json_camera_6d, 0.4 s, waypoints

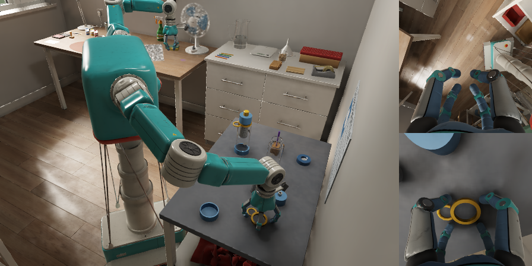R 204 288 972, -2 81 58, -26 56 -79, 70, tips 0 -42 123, 41 0 123, 0 41 123, -41 0 123. L -162 -489 1627, -2 81 58, 80 37 -48, 28, tips 0 21 123, 21 0 123, 0 -20 123, -20 0 123. Base. Camera 810, 1 -81 -58
{"right": {"position": [0.204, 0.288, 0.972], "rotation": [0.965, 0.171, -0.200, -0.262, 0.556, -0.789], "gripper": 0.070, "thumb": [0.000, -0.042, 0.123], "index": [0.041, 0.000, 0.123], "middle": [0.000, 0.041, 0.123], "ring": [-0.041, 0.000, 0.123]}, "left": {"position": [-0.162, -0.489, 1.627], "rotation": [0.604, -0.453, 0.655, 0.796, 0.366, -0.482], "gripper": 0.028, "thumb": [0.000, 0.021, 0.123], "index": [0.021, 0.000, 0.123], "middle": [0.000, -0.020, 0.123], "ring": [-0.020, 0.000, 0.123]}, "base": [0.000, 0.000, 0.000]}

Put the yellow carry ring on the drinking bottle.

{"right": {"position": [0.204, 0.291, 0.975], "rotation": [0.965, 0.169, -0.199, -0.260, 0.557, -0.789], "gripper": 0.068, "thumb": [0.000, -0.040, 0.123], "index": [0.040, 0.000, 0.124], "middle": [0.000, 0.039, 0.123], "ring": [-0.040, 0.000, 0.123]}, "left": {"position": [-0.162, -0.489, 1.627], "rotation": [0.604, -0.453, 0.655, 0.796, 0.366, -0.481], "gripper": 0.028, "thumb": [0.000, 0.020, 0.123], "index": [0.021, 0.000, 0.123], "middle": [0.000, -0.021, 0.123], "ring": [-0.021, 0.000, 0.123]}, "base": [0.000, 0.000, 0.000]}
